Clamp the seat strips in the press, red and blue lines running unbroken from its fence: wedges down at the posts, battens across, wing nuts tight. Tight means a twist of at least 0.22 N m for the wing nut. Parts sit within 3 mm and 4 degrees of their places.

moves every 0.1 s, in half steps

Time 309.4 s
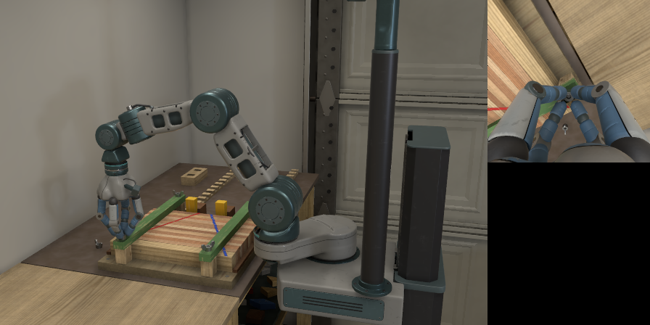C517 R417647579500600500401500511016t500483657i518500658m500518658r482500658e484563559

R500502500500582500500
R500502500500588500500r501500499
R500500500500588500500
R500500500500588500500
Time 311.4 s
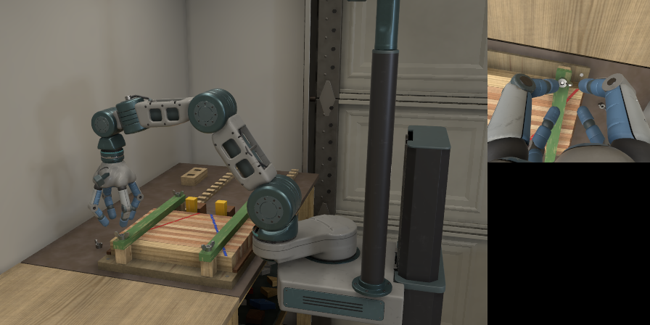C517 R413639584500600500436500577051t500465657i535500658m500535658r464500657e482564561

R452506562500434500500
R449520567500434500500
R448530568500440500500
R450544565500448500500
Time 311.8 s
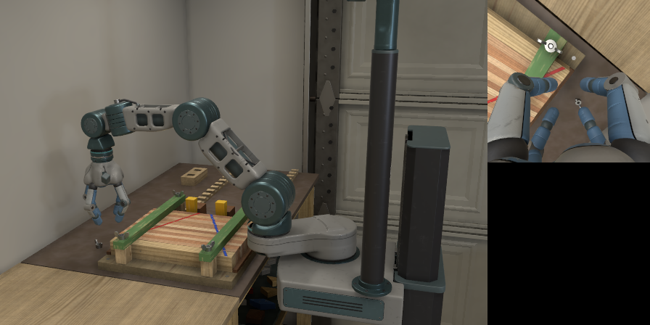C517 R402644598501600500408501540055t500463657i538500657m500537658r462500658e471571572

R451554563499456502500
R452560562499460502500
R452560562499462502500
R459552552501466503500
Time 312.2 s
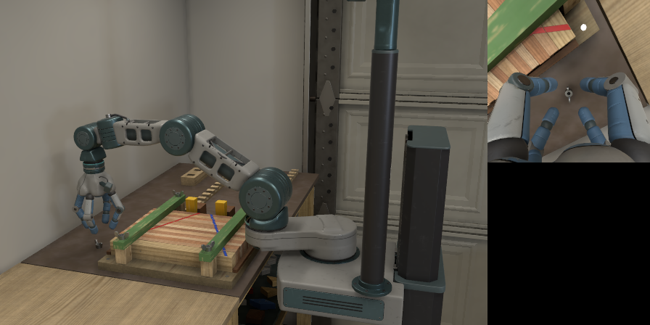C517 R394655609501600499401501515055t500463657i538500657m500537658r462500658e461584585

R470540540501474503500
R482522522502486501500
hold
hold
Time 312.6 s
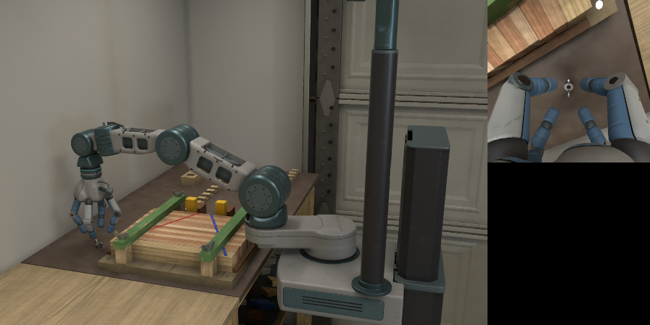C517 R389661615501600500400501503055t500463657i538500657m500537658r462500658e457591590

hold
hold
R500522500499500502500t500505500i495500500m500494500r505500500
R503544499i497500500m500497499r504500500
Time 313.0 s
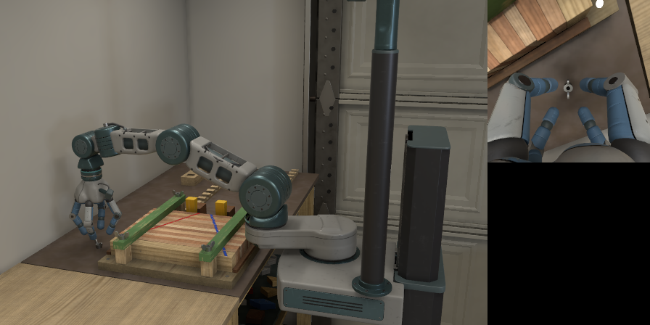C517 R390663615500600500400500503051t500465657i536500657m500535658r464500658e457591590

R502550501t500505499i492500498m500491498r508500498e496518495
R500544500t500504500i496500500m500495500r504500500
R500534500t500505500i496500500r505500500
R500524500i497500501m500497501
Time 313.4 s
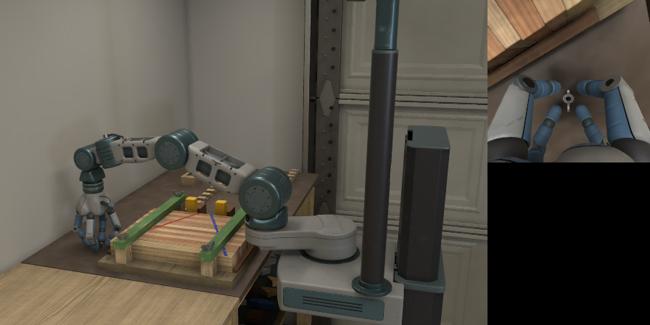C517 R390672615500600500400500503040t500471657i531500657m500529657r470500657e456594589

R500512500t500505500i496500500m500496500r504500500
R501506498t500503500i496500500r504500500
Rt500504499i494500498m500493498r506500498
Rt500509496i486500494m500485494r514500494
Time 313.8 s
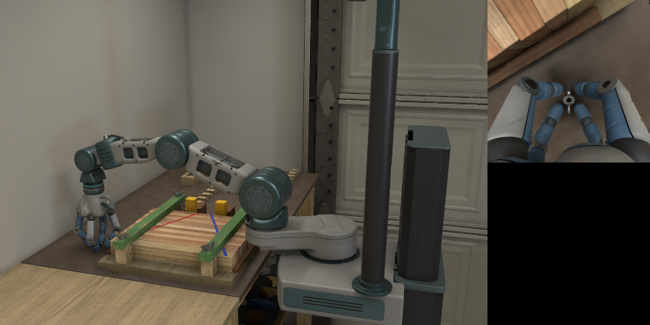C517 R390672615500600500400500503031t500475657i525500656m500524657r475500656e456595589

Rt500514493i479500490m500478489r521500490
R500496500t500513494i482500491m500481490r518500491
R500476500t500508497i488500494m500488494r512500494
R506456499i489500495r511500495
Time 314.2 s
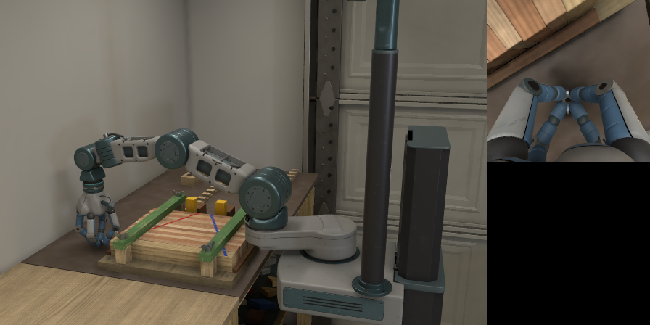C517 R390670615500600500400500503014t500481654i516500653m500514653r484500653e456594589

R510438500m500490495
R525424503
R546416508t500508496
R562416512500502500500
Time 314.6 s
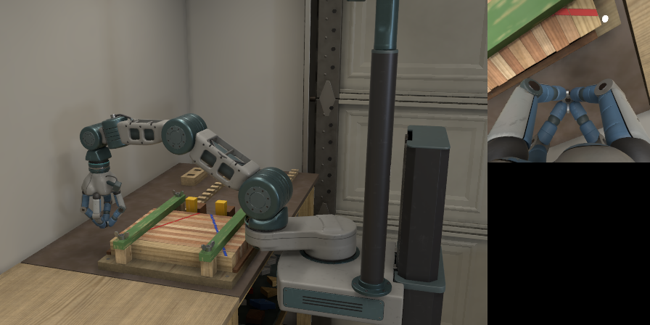C517 R397654616499600500400499503014t500481654i516500653m500514653r484500653e462584588

R572420516
R581436520499502497500
R593458523499502497500
R601476526499504497500
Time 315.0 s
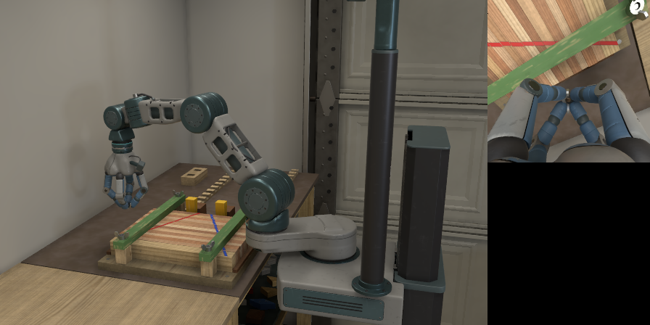C517 R414642620499600500400499505014t500482654i516500653m500514653r484500653e475569585

R606486530e567458481
R606492530e563464480
R606492530501502498500e560468481
R606492530
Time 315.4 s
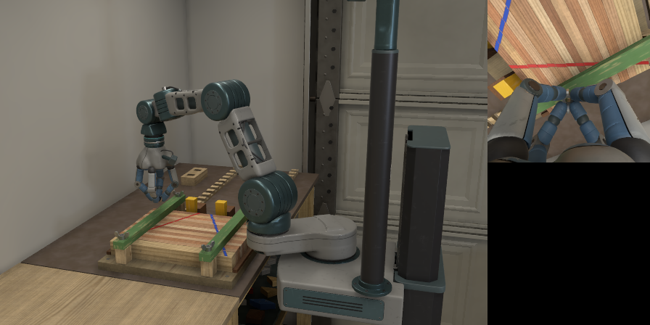C517 R437640626499600500400499506014t500482654i516500653m500514653r484500653e489561580

R606494530498504499500
R606494530
R605496531499502497500
R605498531
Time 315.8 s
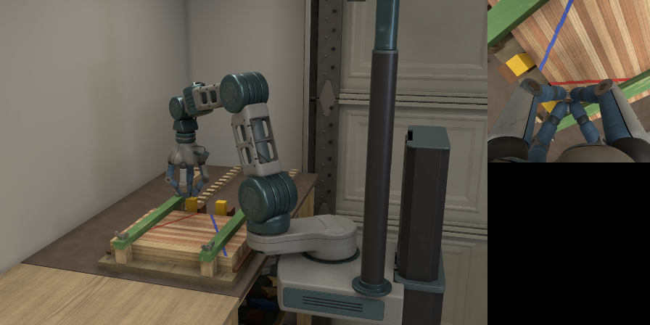C517 R459639632499600500400499508014t500482654i516500653m500514653r484500653e501556577

R604500529501502498500
R606502530
R606502530499502497500
R603502530499502497500
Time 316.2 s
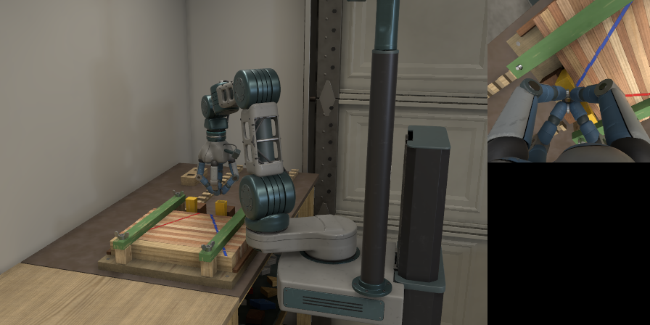C517 R481639638499600500400499509014t500482654i516500653m500514653r484500653e508553575

R602502529i489499494m500490495r512499494
R591506527500502500500
R573514521
R555522516
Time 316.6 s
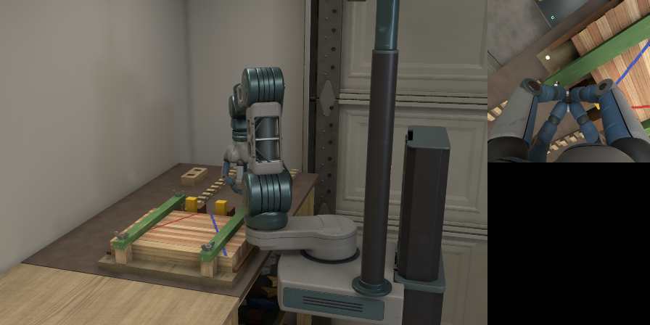C517 R499642643499600500401499510014t500482654i516500653m500514653r484500653e512552576

R541526511
R527522507
R512512504i489499494r511499493
Ri489499494r512499493
